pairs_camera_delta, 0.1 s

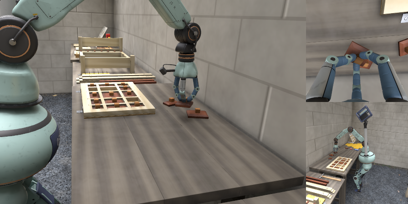R 124 -12 1008, -1 95 31, 31 -29 90, 13, tips 0 -10 143, 15 7 144, -15 7 145. Base. Camera 388, 4 -95 -32

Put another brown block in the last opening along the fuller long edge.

position x=-43 y=-12 z=+29 rotation rx=+0.2 ry=-6.5 rz=-2.7 grip=-13 thumb thumb_x=+0 thumb_y=+10 thumb_z=-5 index index_x=-26 index_y=-8 index_z=-15 middle middle_x=+26 middle_y=-8 middle_z=-16 | base forward=+0 left=+0 turn_left=+0.0
